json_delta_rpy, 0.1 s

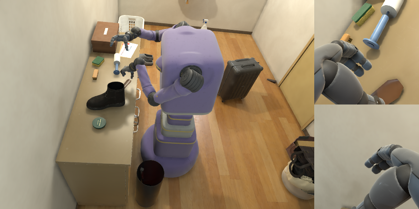R 479 -84 1156, 5 95 -31, 94 6 33, 83, tips 17 -11 104, 26 92 107, 7 92 107. L 428 -134 869, -1 0 -100, -90 43 1, 49, tips 17 -8 106, 26 -72 106, 7 -72 106. Camera 333 1124 1985, -8 -66 -75, -99 1 11

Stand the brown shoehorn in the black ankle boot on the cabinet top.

{"left": {"position": {"x": -1.3, "y": 0.2, "z": -11.7}, "rotation": {"roll": 0.1, "pitch": 0.0, "yaw": 0.2}}}
